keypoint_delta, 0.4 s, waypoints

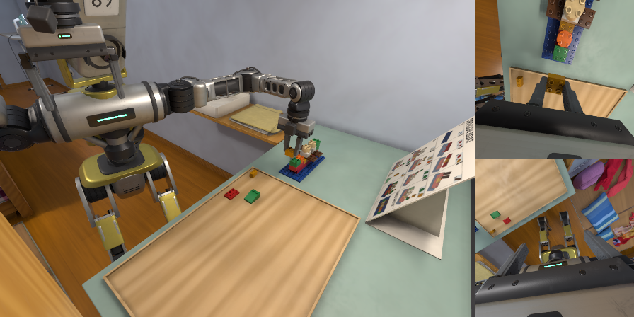R -288 154 436, 0 100 0, -83 0 -56, 110. L 196 431 702, -1 100 0, 76 0 -65, 30. Base. Camera 563, 1 56 83, 100 -1 0

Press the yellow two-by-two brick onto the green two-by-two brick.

R500500500 L529505531479501519523501481 B500500500
